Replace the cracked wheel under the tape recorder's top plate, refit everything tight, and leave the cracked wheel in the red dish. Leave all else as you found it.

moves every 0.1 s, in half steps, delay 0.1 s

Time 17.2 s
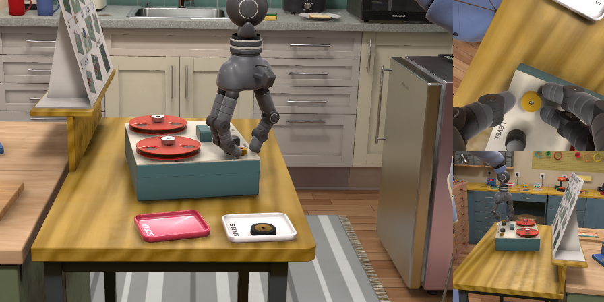C517 R509600599500600500414500449028t500474677i515525678m485525678e541477697

R501498498502492501500t500505500i500496500m500496500
R501498498500492500500t500505500i500496500m500496500
R501498498500488500500t500505500i500496500m500496500
R501498498500456500500t500501500i500496500m500496500
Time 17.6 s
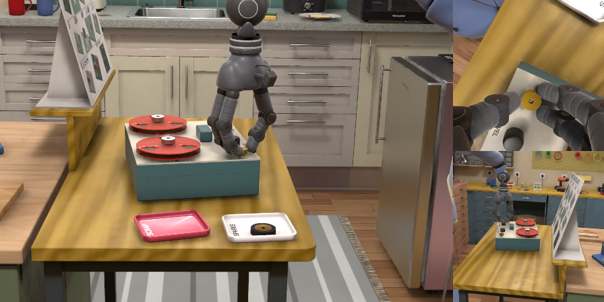C517 R509600599500600500416500445016t500481677i515519678m485520678e541477697

R500498497500422500500t500499500i500501500m500496500e508486493
R498498499500406500500t500503499i500499500m500499500
R498498499500402500500t500508498i500496499m500498499e510480493
R500498500500402500500t500512496i500492498m500496498
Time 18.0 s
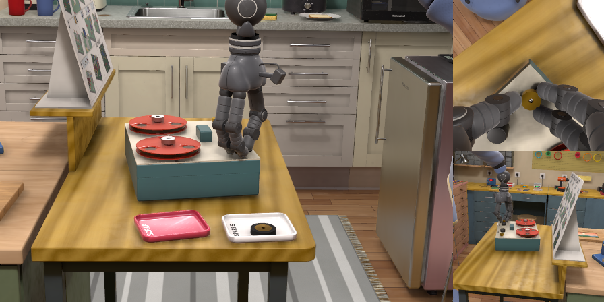C517 R509600599500600500450500414015t500480677i515519678m485516678e543474696

R500498497500402500500t500512495i500492497m500494497e510480490
R500498497500402500500t500512495i500491496m500492497
R500498497500402500500i500491497e511480489
R501498496500400500500t500511496
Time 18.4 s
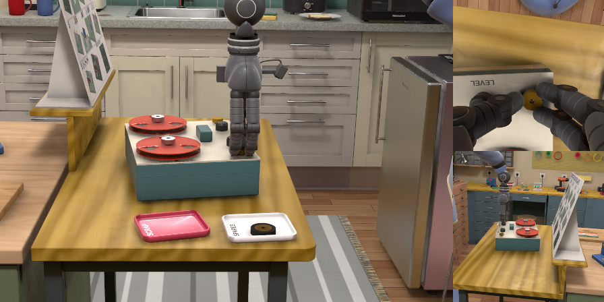C517 R508600599500600500519500402011t500483676i515518678m485516677e545470693

R501496496500398500500e511480486
R501498496500398500500
R501498496500398500500e511480486
R501496496500398500500
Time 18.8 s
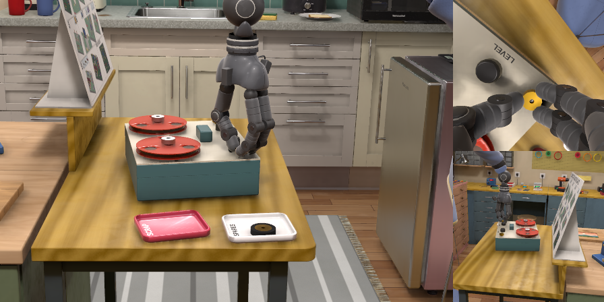C517 R507600599500600500579500439011t500483677i515517678m485516677e548465690

R504498495500396500500e512478484
R502498497500396500500
R504498495500396500500e513478483
R502498497500398500500
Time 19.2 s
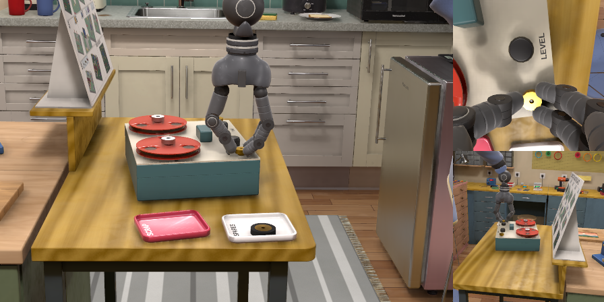C517 R507600598500600500600500510011t500483677i515517678m485516677e550460686

R504498498500398500500e515478481
R504498498500396500500
R504498498500396500500e514478478
R504498498500396500500
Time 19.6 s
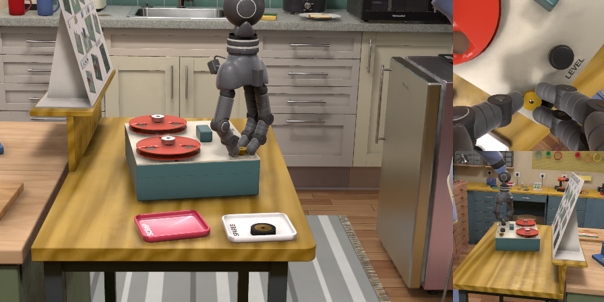C517 R508600598500600500567500575011t500483677i515517678m485516677e553455682

R504498498500398500500e514478478
R504498501500398500500
R504498501500398500500e515478477
R503498500500398500500
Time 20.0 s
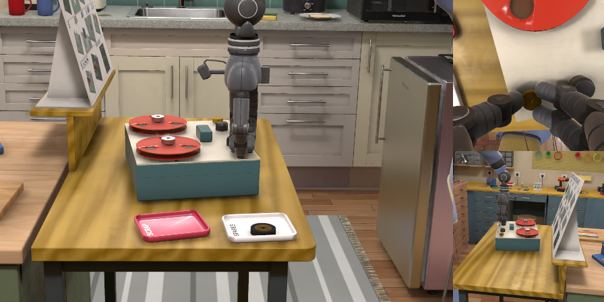C517 R508600598500600500498500600011t500483677i515517678m485516677e557450677

R503498500500396500500e516478472
R502498501500396500500
R502498501500396500500
R502498501500398500500e516480472
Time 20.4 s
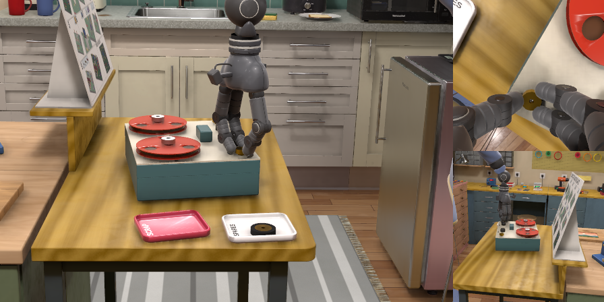C517 R509600598501600500431501572011t500483677i515517678m485516677e561446671

R502498501500410500500
R500498500500446500500
hold
hold
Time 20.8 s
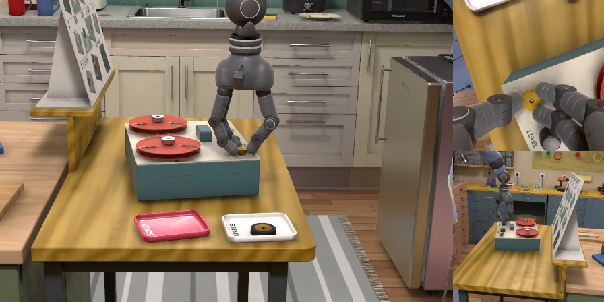C517 R509600598501600500402501520011t500483677i515517678m485516677e564442667

R501498498500500500500m500494498
hold
hold
hold
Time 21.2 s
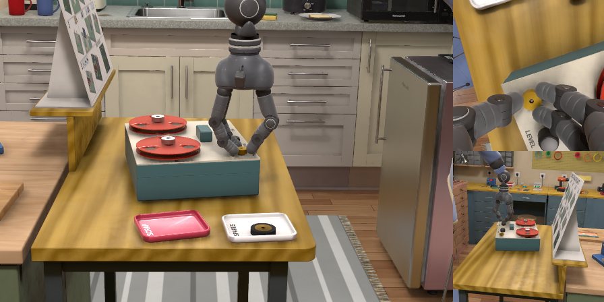C517 R509600598501600500402501519011t500483677i515517678m485516677e564442667

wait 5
R501498498502504501500t500507497i500495498m500496499
R502498497502506501500t500501500i500499500m500499500
R502498497502508501500t500499500i500501500m500501500
R501498498500514500500t500497500i500503500m500502500
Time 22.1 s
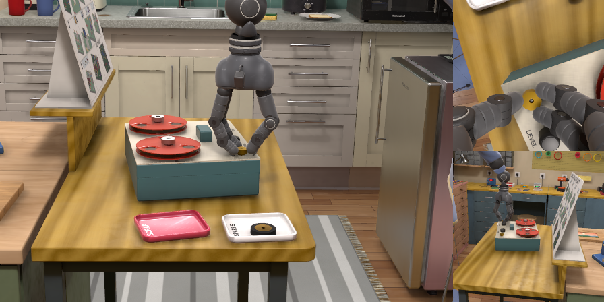C517 R509600598501600500402501521012t500482677i515517678m485516678e564442667

R501498496500546500500t500497500i500504500m500504500
R501498496500582500500t500496500i500504500m500504500e483520525
R501498496502600501500m500502500
R501496496502604501500i500501500m500501500
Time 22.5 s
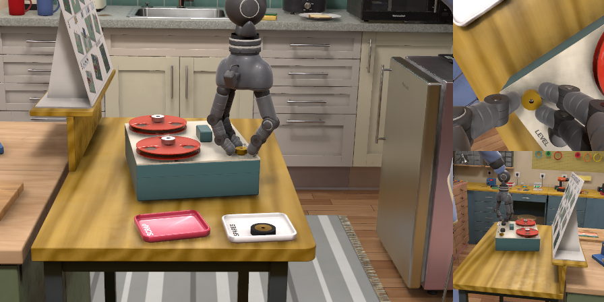C517 R509600598501600500414501551019t500479677i515521678m485520678e562444670

R501496496500604500500m500501500e478524529
R500498497500604500500
R500500497502604501500m500501500
R498500496502604501500e481526525
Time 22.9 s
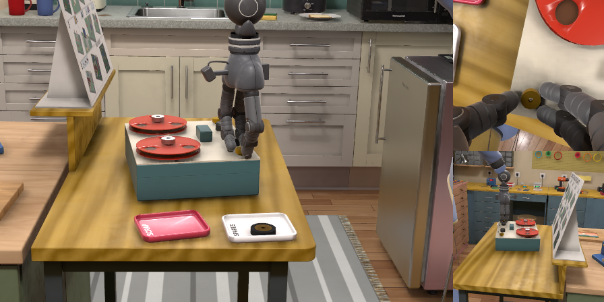C517 R509600598501600500472501596022t500477677i515522678m485521678e558449676

R497498498500604500500
R498498499500602500500e482524524
R500498500502604501500
R501498498502604501500
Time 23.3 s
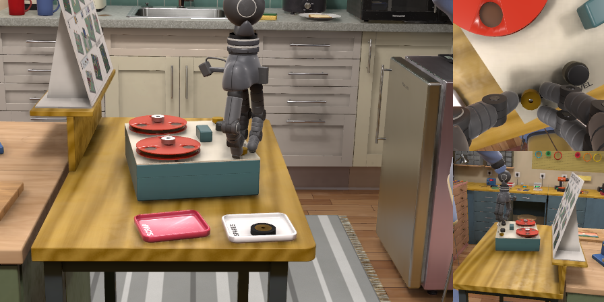C517 R508600598500600499545500589023t500477677i515522678m485522678e555454681

R501498498500604500500e483528522
R500498500500604500500
R500498500500602500500e485524519
R500498500502602501500
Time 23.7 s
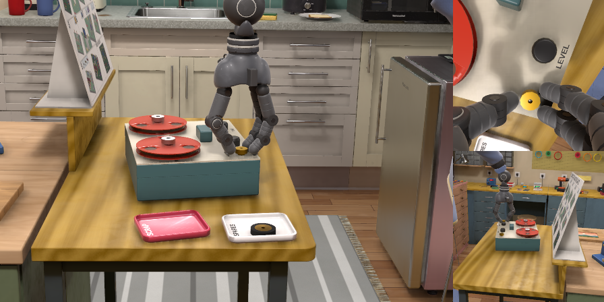C517 R508600598500600499594500534023t500477677i515522678m485522678e551459686

R501498498502600501500
R503498500500600500500e485526519
R503498500500598500500
R504498501501598498500e486524515
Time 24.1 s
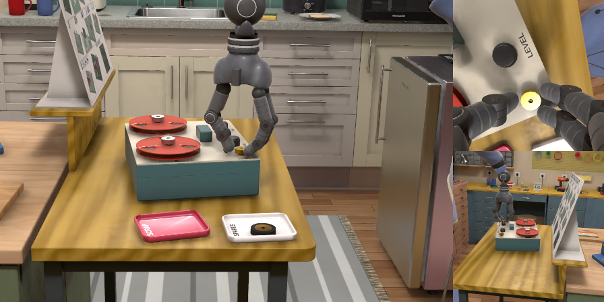C517 R508600599499600500593500462023t500477677i515522678m485522678e549464690

R503498500501598498500
R503498500500600500500e488524516
R504498498500600500500
R504498498502600501500e487522513
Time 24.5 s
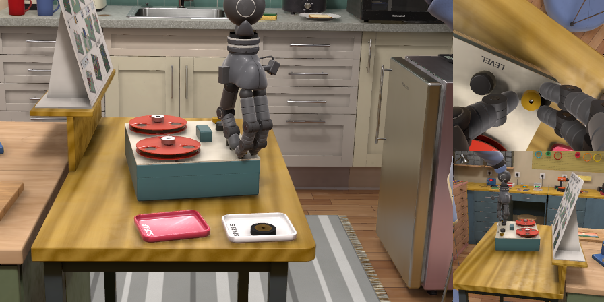C517 R508600599500600500545500411023t500477677i515522678m485522678e546468693

R504498498502598501500
R504498495500598500500e487524510
R505500496500598500500
R505500496500600500500e487524510
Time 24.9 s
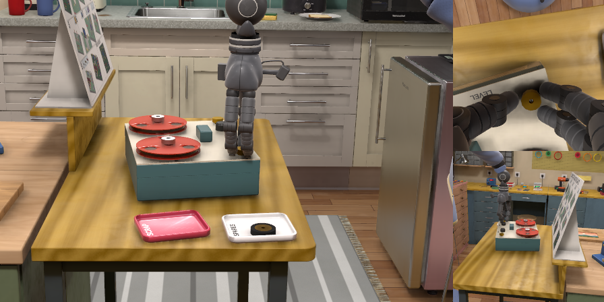C517 R509600599500600500475500403023t500477677i515522678m485522678e544473695

R504500498500600500500
R501498496500594500500e488522509
R502498497500562500500
R502498497500526500500
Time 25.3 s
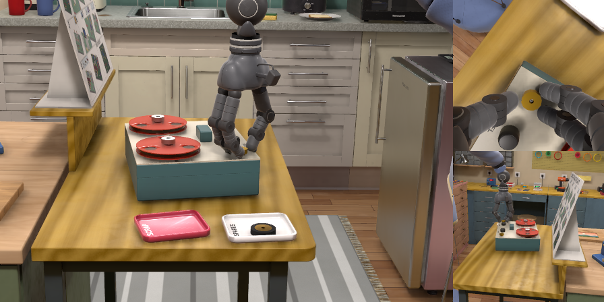C517 R509600599500600500418500443023t500477677i515522678m485522678e541477697

R502498497
hold
Rt500505500i500496500m500497500
R501498498502496501500t500506500i500494500m500495500
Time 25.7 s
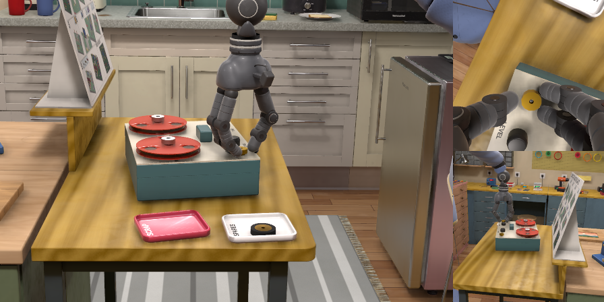C517 R509600599500600500412500453022t500477677i515522678m485522678e541478697

R501498498502494501500t500506500
R502498497500494500500t500506500i500494500m500495500
R501498498500490500500t500501499i500499499m500499500
R500498497500458500500t500505498i500496498m500498499
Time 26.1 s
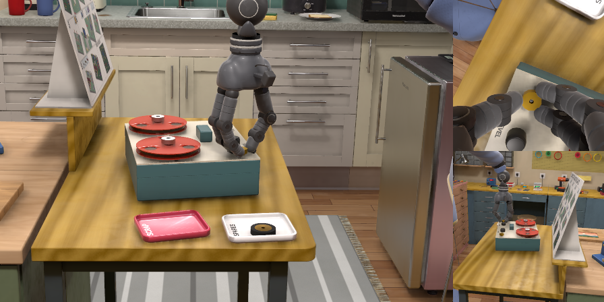C517 R509600599500600500414500449013t500482678i515518679m485518679e541477697

R500500497500424500500t500508496i500494497m500495498e508486493
R500498500500406500500t500511495i500492497m500494497
R500498500500402500500t500510496e510482493
R498498499500400500500m500494498
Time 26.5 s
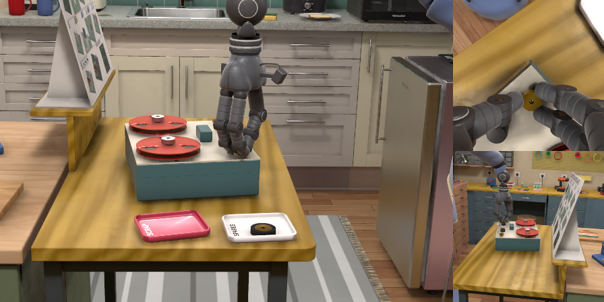C517 R509600599500600500452500412012t500483677i515517678m485517678e542475696

R500496497500400500500e510480490
R500496497500400500500
R500498497500402500500e511480489
R501498496500402500500
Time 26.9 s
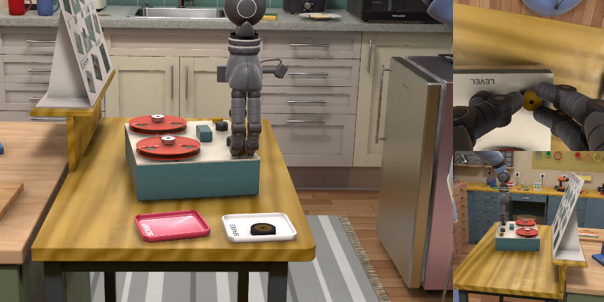C517 R508600599500600500522500403011t500483677i515517678m485517678e545470694

R501496496500400500500e511480486
R501498496500400500500
R501498496500400500500e511480486
R501498496500400500500
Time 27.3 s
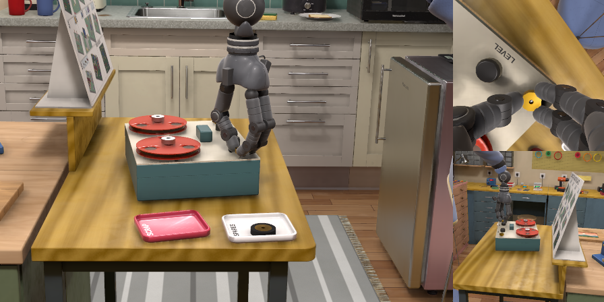C517 R508600599500600500581500441011t500483677i515516678m485516678e547466691

R502498494500400500500e512480484
R502498494500402500500
R504498495500400500500e512480484
R504498495500398500500
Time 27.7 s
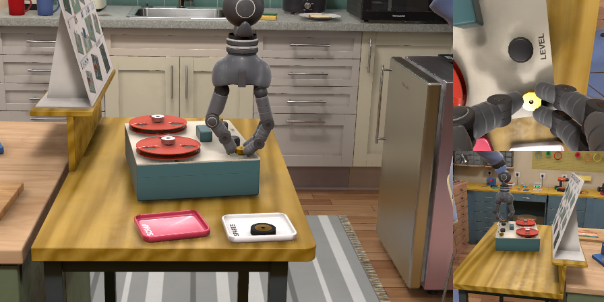C517 R507600598500600500600500509011t500483677i515516678m485516678e550461687

R504498495500396500500e512478481
R505498496500396500500
R505498496500396500500e515478481
R505498496500396500500
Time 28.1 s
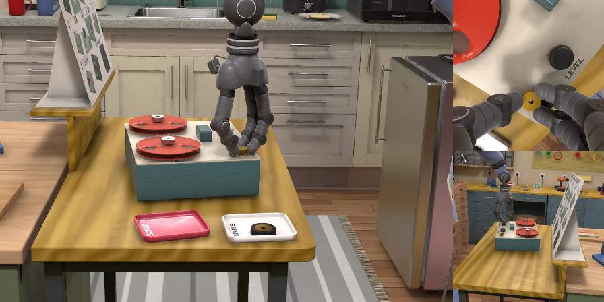C517 R508600598500600500567500575011t500483677i515516678m485516678e553456683

R506498499500396500500e516478479
R506498499498396499500
R506498499500396500500e515478477
R506498499500396500500
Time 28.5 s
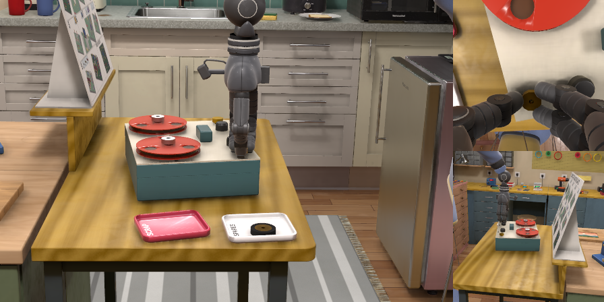C517 R508600598500600499497501600011t500482677i515516678m485516678e556452678

R506498499500396500500e515478474
R504498501500396500500
R504498501500396500500e516478472
R504498501500396500500
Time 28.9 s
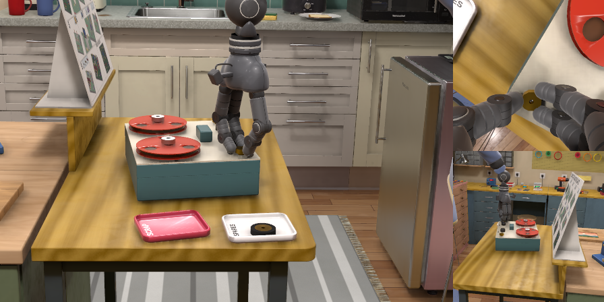C517 R509600598500600500430500571011t500483677i515516678m485516678e560446673

R503498502500400500500
R502498501500430500500e509488482
R502498501500470500500
R501498498
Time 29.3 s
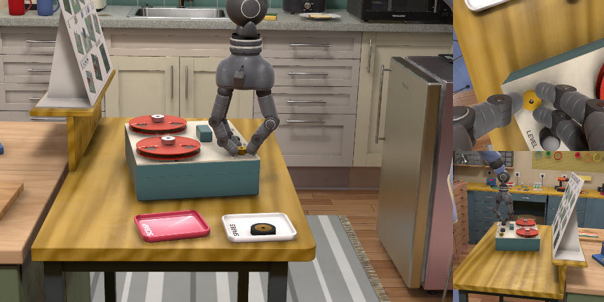C517 R509600598500600500402500520011t500483677i515517678m485516678e564442668

hold
Rt500508497i500495498m500495498
Rt500503499i500498499m500498499
R501498498500506500500t500499500i500501500m500501500
R501498498500508500500t500498500i500502500m500502500
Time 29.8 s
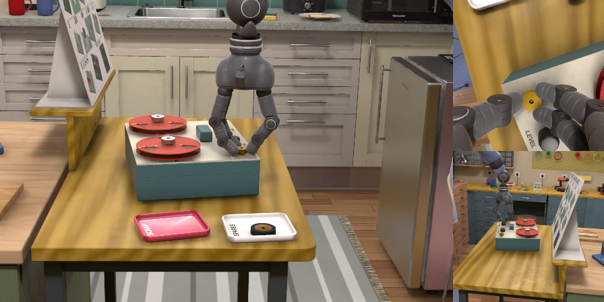C517 R509600598500600500402500519012t500482677i515517678m485517678e564442667

R501498498500510500500t500497500i500503500m500503500
R501498496500540500500t500496500i500504500m500504500
R501498496500576500500m500503500
R501498496503598500500e482522524
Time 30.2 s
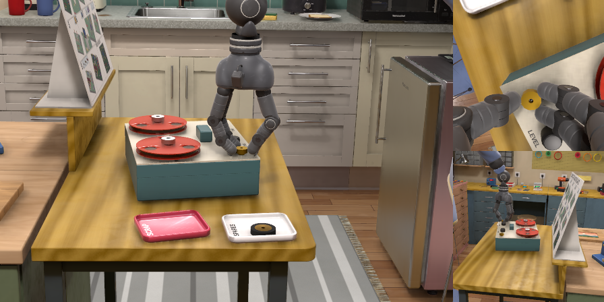C517 R509600598500600500406500533018t500479677i515520678m485520678e563443669

R499496494503604500500m500501500
R499496494500604500500e482522524
R500496497500604500500
R501498498500604500500
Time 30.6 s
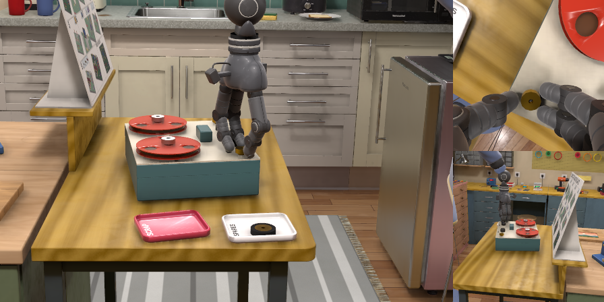C517 R509600598501600500451501587022t500477677i515522678m485521678e559447674

R500500497502604501500e478528526
R498498499502604501500
R500498497502604501500e481524521
R498498499500604500500
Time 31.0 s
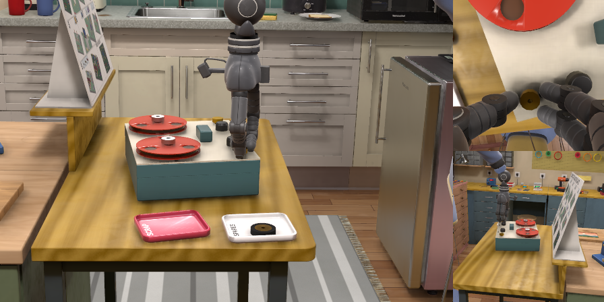C517 R508600598500600500525500597022t500477677i515522678m485522678e555453680

R500498497500602500500e483526522
R500500500500604500500
R501498498502604501500e484524518
R500498500500604500500
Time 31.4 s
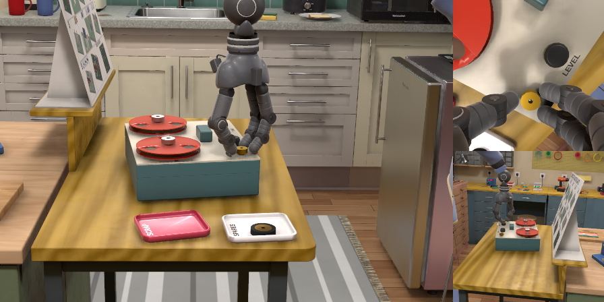C517 R508600598500600499584501554022t500477677i515522678m485522678e552458685

R500498500500602500500e485524516
R502500501501600498500
R503498500503598500500
R501496498502598501500e485524516
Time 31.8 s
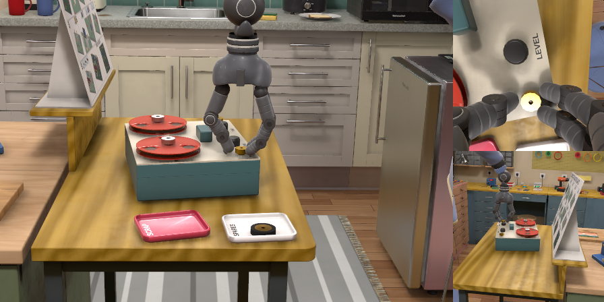C517 R508600599500600499599500483022t500477677i515522678m485522678e549462689

R503498500500600500500
R503498500500600500500e489522517
R503500500500598500500
R504498498502598501500e489522511
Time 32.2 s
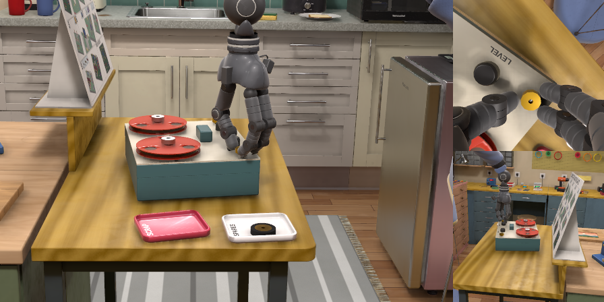C517 R508600599500600500563500422022t500477677i515522678m485522678e547467692

R505498496500600500500
R505498496500600500500e487522513
R504498498500598500500
R504498498500598500500
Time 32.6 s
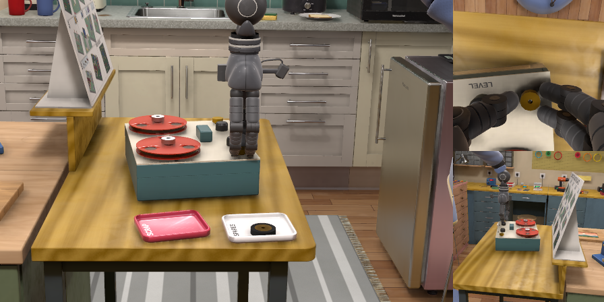C517 R508600599500600500496500400022t500477677i515522678m485522678e544472695

R504500495500600500500e487524510
R502500497501600498500
R504498495500598500500
R504498495500570500500e492518507
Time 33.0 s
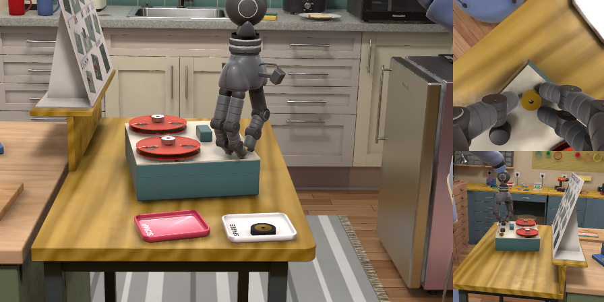C517 R509600599500600500431500428022t500477677i515522678m485522678e542476696

R502500497500530500500
R502498497502506501500
hold
hold
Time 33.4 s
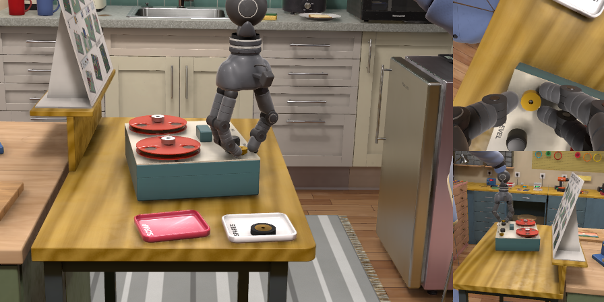C517 R509600599500600500412500453022t500477677i515522678m485522678e541478697

R501498498500496500500t500503500i500498500m500499500
R501498498500494500500t500506500i500495500m500496500
R500498497500494500500
R500498497500486500500t500506500i500495500m500496500
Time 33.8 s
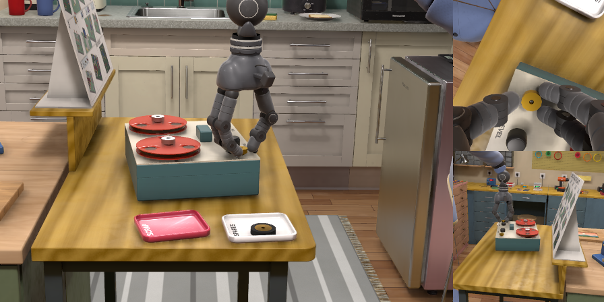C517 R509600599500600500413500451018t500480677i515520678m485521678e541478697

R501498498500456500500t500501499i500495500m500496500
R500498500500422500500t500501499i500499500m500499500e508486496
R500498500500404500500t500505498i500498499m500498499
R500498500500402500500t500509497i500496498m500497498e510480493
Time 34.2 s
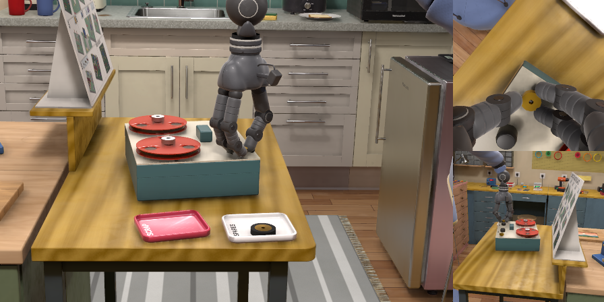C517 R509600599500600500432500427014t500481677i515517679m485517678e542476696

R498498499500400500500t500512496i500493497m500495498
R498498499500400500500e510480490
R498498496500400500500t500509496m500494498
R498496496500402500500e510480487
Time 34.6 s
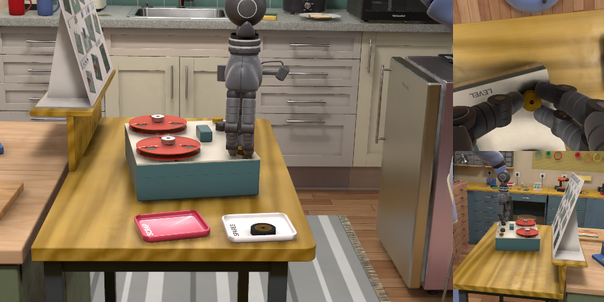C517 R508600599500600500497500400012t500483677i515517678m485517678e544472695

R499496494500400500500
R501498496500400500500e511480486
R501496496500400500500
R501496496500402500500e513480487
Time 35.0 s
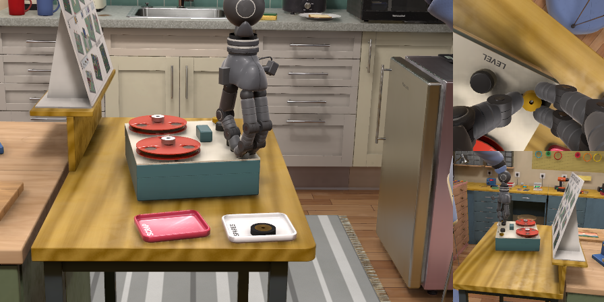C517 R508600599500600500564500423012t500483676i515517678m485517677e546467691

R501498496500402500500
R502496494500400500500e511480486
R504498495500400500500
R504496495500400500500e512478484
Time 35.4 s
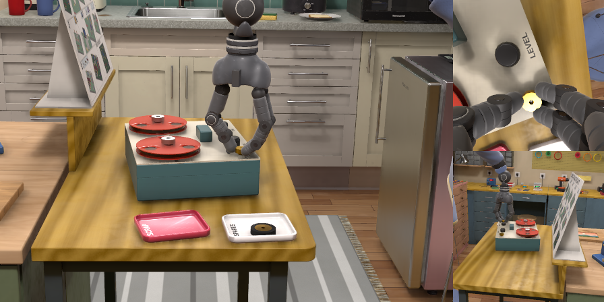C517 R507600599500600500599500484012t500483676i515517678m485517677e549463688

R504496495500398500500
R504498495500396500500e513478483
R505498496500396500500
R505496496500396500500e516476482
